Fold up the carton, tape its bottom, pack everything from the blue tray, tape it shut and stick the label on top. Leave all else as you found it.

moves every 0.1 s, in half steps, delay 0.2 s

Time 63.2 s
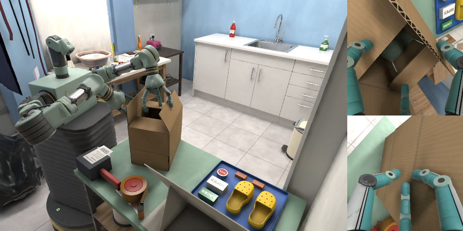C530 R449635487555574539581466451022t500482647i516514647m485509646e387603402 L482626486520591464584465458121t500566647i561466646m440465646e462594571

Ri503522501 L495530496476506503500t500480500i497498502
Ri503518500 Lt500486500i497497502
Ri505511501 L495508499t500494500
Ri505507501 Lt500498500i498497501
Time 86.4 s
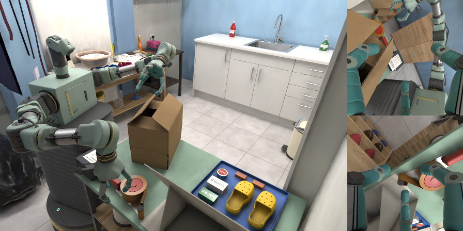C530 R449654382500600501524499597060t500462647i533519646m467519646e381607397 L468600483462546420480411458101t500558646i550471647m449471647e465606588

hold
L501496502
L501496502
hold
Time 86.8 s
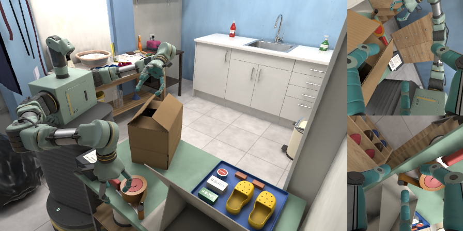C530 R449654382500600500524500597060t500462647i533519646m467519646e381607397 L468600483462546420480411458101t500558646i550471647m449471647e465606588

hold
hold
B500501499
B500508495
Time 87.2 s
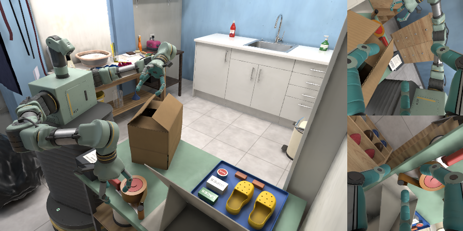C530 R449654382500600500524500597060t500462647i533519646m467519646e381607397 L468600483462546420480411458101t500558646i550471647m449471647e465606588

B501518488
B501529479
B502539472
B502549466
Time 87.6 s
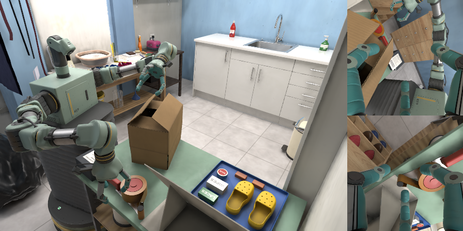C530 R447654383500600501526499596060t500462647i533519646m467519646e380607399 L468600484461547421479412458101t500558646i550471647m449471647e467606589

B503557461
B504563456
B505567453
B505571450
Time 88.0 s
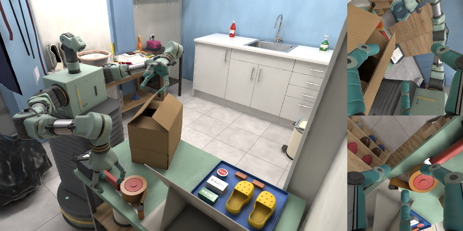C530 R441654393500600500536500593060t500462647i533519646m467519646e375607414 L472600492453546425475411461101t500558646i550471647m449471647e479606595

B505573449
B505573449
B505570451
B505566453
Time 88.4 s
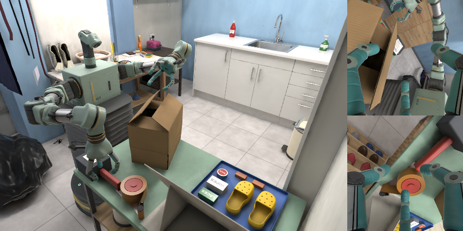C530 R433654408500600501549500587060t500462647i533519646m467519646e371607437 L478600501443546432470411464101t500558646i550471647m449471647e499606601

B504561457
B503554462
B502545468
B502536475
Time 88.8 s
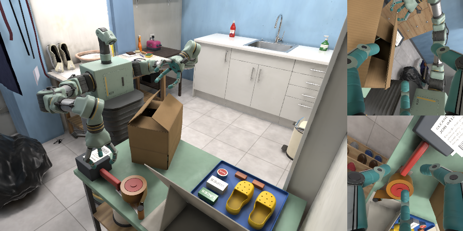C530 R428654422500600500559500580060t500462647i533519646m467519646e371607459 L485600508435546440466411469101t500558646i550471647m449471647e519606605

B501526482
B501515490
hold
hold
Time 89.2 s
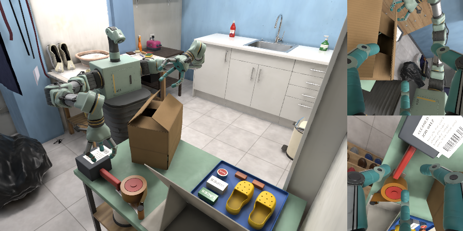C530 R427654429500600500565500576060t500462647i533519646m467519646e371607472 L489600512431546445464411471101t500558646i550471647m449471647e531606606

L495498499
hold
hold
hold
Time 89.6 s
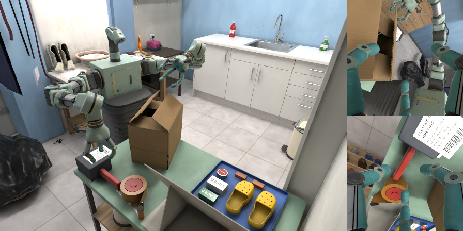C530 R426654429500600501565499576060t500462647i533519646m467519646e372607473 L488600511431547445464412471101t500558646i550471647m449471647e532606606

hold
hold
hold
R518540494
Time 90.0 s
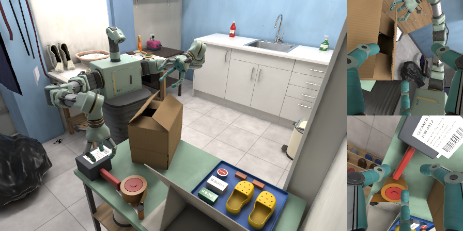C530 R426654429500600500565500576060t500462647i533519646m467519646e372607473 L489600511431546445464411471101t500558646i550471647m449471647e532606606

R537582485
R554620477
R556626476
R540612485497498499500
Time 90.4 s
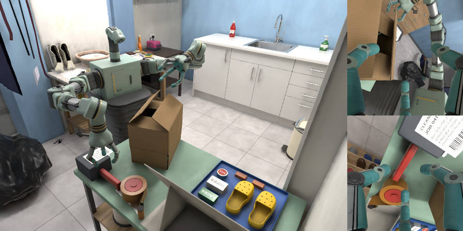C530 R430662428500600501565499576060t500462647i533519646m467519646e374610472 L488600512431546445464411471101t500558646i550471647m449471647e532606606

R520592495
R504578500
R498568504
R498550504
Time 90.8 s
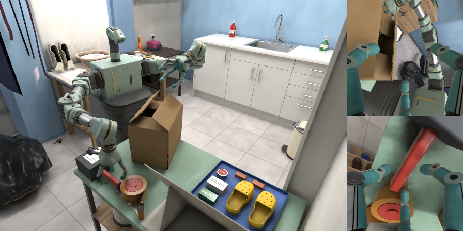C530 R436681425500600500564500577059t500462647i533519646m468519646e383621472 L489600511431546445464411471101t500558646i550471647m449471647e532606606

hold
Rm499500501
R499498503t500505500i497498500m502498501
Ri496497500m504497500
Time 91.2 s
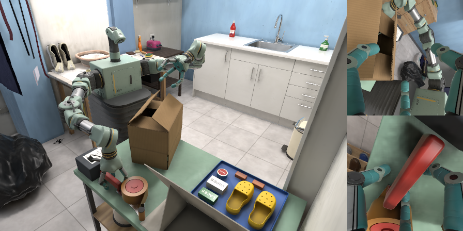C530 R436689425500600500564500577059t500462647i533519646m468519646e382627472 L489600511431546445464411471101t500558646i550471647m449471647e532606606

Rt500505500
Rt500505500i496498500m505497500
Rt500505500i496498500m504497500
Rt500505500i496498500m504498500
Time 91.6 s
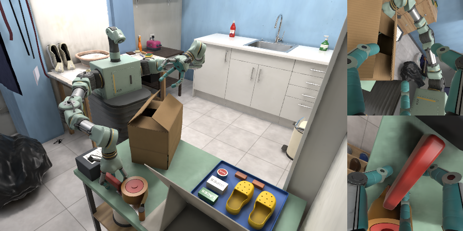C530 R436689424500600500564500577050t500467647i529517646m471517647e382627472 L489600511431546445464411471101t500558646i550471647m449471647e532606606

Rt500505500i496498500m505497500
Rt500505500i496498500
Rt500505500i496498500m504498500
Rt500505500i496498500m505497500
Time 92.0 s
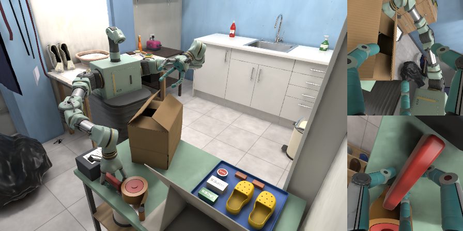C530 R436689425500600500564500577039t500474647i525515646m476514647e382627472 L489600511431546445464411471101t500558646i550471647m449471647e532606606

Rt500503500i496498500
Rt500500499i496497501m505497500
Ri496497500m505496499
Ri495497499m506496499
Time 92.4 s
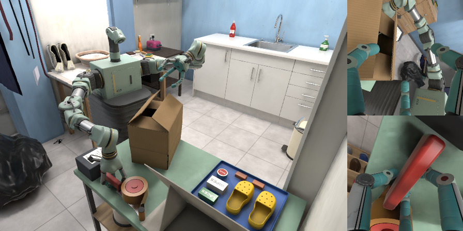C530 R436689424500600500564500577031t500477647i521513647m480512647e382627472 L489600511431546445464411471101t500558646i550471647m449471647e532606606

Rt500501500i494496499m506496499
Rt500501500
Rt500501500i496497500m505496499
Ri495497499m505496499
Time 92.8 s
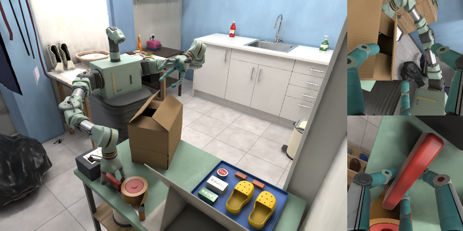C530 R436689425500600500564500577026t500475647i516510647m484510647e382627472 L489600511431546445464411471101t500558646i550471647m449471647e532606606

Ri495496499m506496499
Ri495496499m506496499
Ri495496500m506495499
Ri495496499m506495498
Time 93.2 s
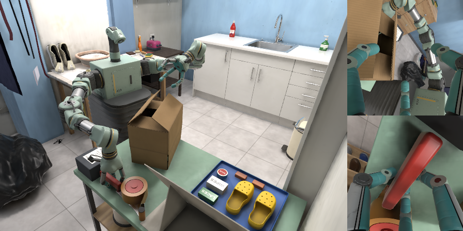C530 R436689425500600500564500577021t500474647i513508647m488509648e382627472 L489600511431546445464411471101t500558646i550471647m449471647e532606606

Rt500502499i494496499m507495498
Ri494495498m507494498
Ri494495499
Rt500508497i492494495m508493495
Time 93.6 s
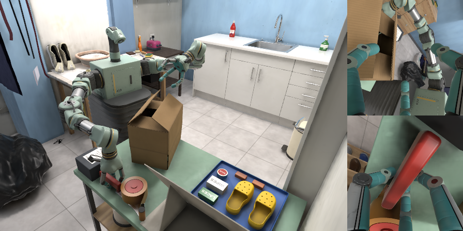C530 R436689424500600500564500577017t500473647i510507648m491507648e382627472 L489600511431546445464411471101t500558646i550471647m449471647e532606606

Rt500521491i478486483m522486482
Rt500532484i468480469m533479468
Rt500533481i466480465m534479464
Rt500526485i467483468m533482467
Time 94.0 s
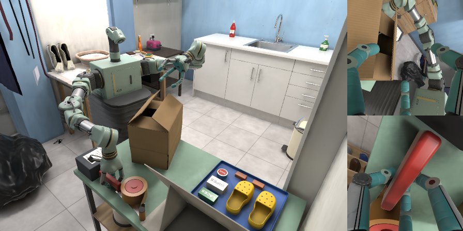C530 R436689424500600500564500577009t500475646i506504646m495504646e382627472 L489600511431546445464411471101t500558646i550471647m449471647e532606606

Rt500518490i466487469m533485468
hold
Rm534485468
Ri466488469
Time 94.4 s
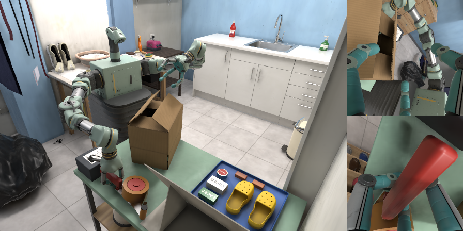C530 R436689425500600500564500577000t500487641i505497643m496499644e382627472 L489600511431546445464411471101t500558646i550471647m449471647e532606606

hold
Ri465488469m534485468
Ri465488468
Rm534485467
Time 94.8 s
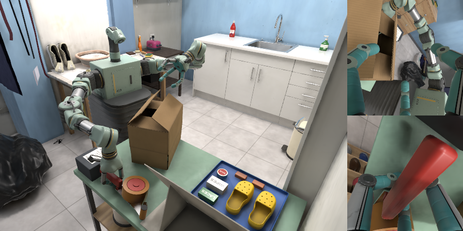C530 R436689425500600500564500577000t500488642i505498644m496499644e382627472 L489600511431546445464411471101t500558646i550471647m449471647e532606606

Rm535485467
R498494504t500517490
Ri464488468m535486467
hold
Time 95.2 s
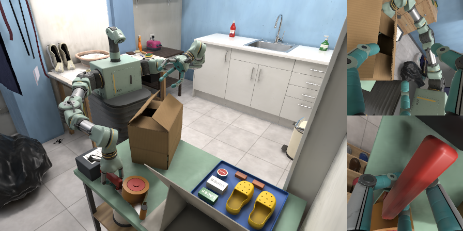C530 R436689425500600500564500577000t500488642i505498644m496499644e382627472 L489600511431546445464411471101t500558646i550471647m449471647e532606606

Ri464489467m535486466
hold
R499496503t500516491m536486466
hold
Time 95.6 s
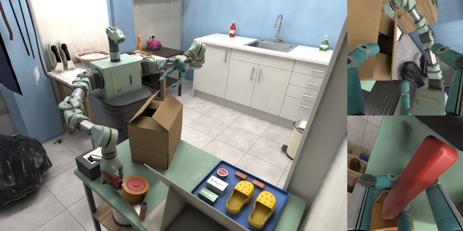C530 R436689425500600500564500577000t500488642i505498644m496500644e382627472 L489600511431546445464411471101t500558646i550471647m449471647e532606606

Rt500514494i468490476m531486473
Rt500526494i472494484m525489484
Rt500537493i491503502m510498501
Rt500541489i505507508m494504508
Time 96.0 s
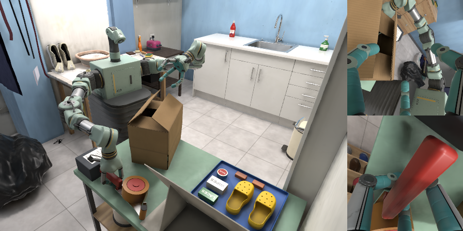C530 R436689425500600500564500577000t500488643i505499645m496500645e382627472 L489600511431546445464411471101t500558646i550471647m449471647e532606606

Rt500538485i508505507m491501506
Rt500535482i509501505m489496504
Rt500539477i501495501
Rt500530484i495491499m505489499
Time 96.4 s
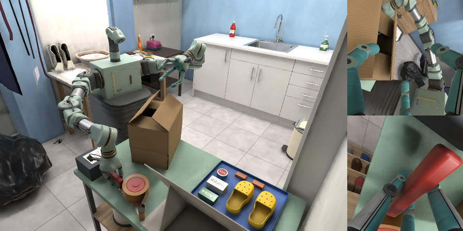C530 R436687424501600499565501576019t500496652i510523654m488520655e382626472 L488600512431546445464411471101t500558646i550471647m449471647e532606606

Rt500523488i458464467m540463469
Rt500514487i452451408m551455408
Rt500505486i481467374m521471370
Rt500507485i498484374m509486370
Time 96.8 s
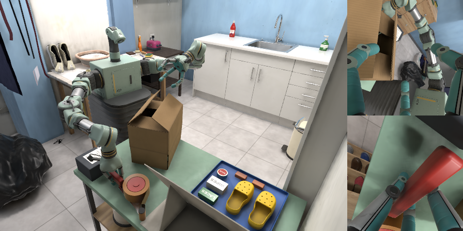C530 R436688424501600499564500577013t500496652i501520650m492518653e382626472 L489600511431546445464411471101t500558646i550471647m449471647e532606606

Rt500512486i507497381m508506377
Rt500520486i521503393
Rt500523486i533511397m502520392
Rt500514489i540519411m478523427
